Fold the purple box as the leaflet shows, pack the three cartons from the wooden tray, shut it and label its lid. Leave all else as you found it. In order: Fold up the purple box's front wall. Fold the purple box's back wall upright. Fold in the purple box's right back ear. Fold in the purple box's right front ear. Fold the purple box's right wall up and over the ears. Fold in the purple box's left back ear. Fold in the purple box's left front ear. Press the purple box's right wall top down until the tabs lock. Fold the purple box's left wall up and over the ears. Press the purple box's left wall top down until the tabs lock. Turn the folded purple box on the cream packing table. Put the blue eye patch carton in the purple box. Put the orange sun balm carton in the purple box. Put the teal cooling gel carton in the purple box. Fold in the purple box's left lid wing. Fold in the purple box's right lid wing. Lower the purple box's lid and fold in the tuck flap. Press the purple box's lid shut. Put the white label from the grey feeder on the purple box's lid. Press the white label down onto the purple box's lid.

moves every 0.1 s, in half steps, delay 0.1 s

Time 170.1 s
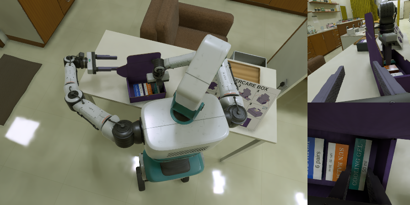C564 R519789413500600500598500519035e590696410 L458752438596521518518500402070e419719357

Le502518496
Le504522495
R500500500 Le505522498
Le505520498
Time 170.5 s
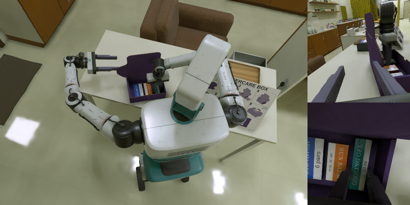C564 R519789413500600500598500519035e590696410 L458752438596521518518500402070e419724357

Le505520498
Le507520499
Le509520500
Le511520501
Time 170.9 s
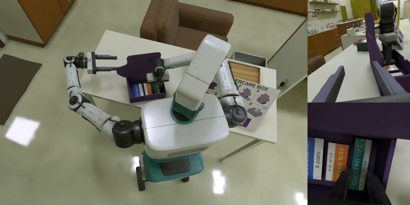C564 R519789413500600500598500519035e590696410 L458752438596521518518500402070e421728356

Le511520501
hold
hold
hold
